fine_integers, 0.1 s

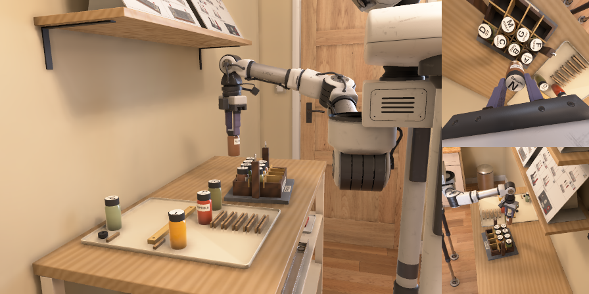R 650 -391 231, 0 1 -100, -76 65 1, 38. Base. Camera 249 817 422, 34 -92 -19, -94 -34 -4
65044,-39132,23102,-13128,28516,110,3769,0,0,0

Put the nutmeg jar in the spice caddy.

62336,-43806,24456,-13123,28551,64,38,-2,9,2
